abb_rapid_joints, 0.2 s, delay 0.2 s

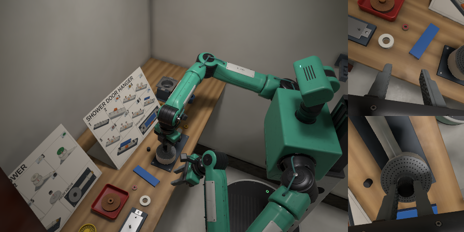R joints 100 8 -95 83 -80 88 -165, 585 70 100, 1 -1 -100, -87 50 -1, 25. L joints 59 53 -43 138 -126 103 63, 514 242 143, 63 -2 -78, -2 -100 1, 44. Torso joints 543. Camera 471 818 1100, 8 -68 -72, -98 -17 5
T_ROB_R: MoveAbsJ [100.2,7.6,-94.9,83.2,-80.4,87.7,-165.1], vmax, fine, tool0;
T_ROB_R: g_MoveTo 24.5;
T_ROB_L: MoveAbsJ [59.1,53.4,-43.3,138.2,-125.9,102.7,63.1], vmax, fine, tool0;
T_ROB_L: g_MoveTo 44.5;
Set_torso [542.6];

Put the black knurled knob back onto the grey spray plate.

T_ROB_R: MoveAbsJ [100.4,7.5,-96.0,83.1,-79.6,86.6,-136.9], vmax, fine, tool0;
T_ROB_R: g_MoveTo 0.0;
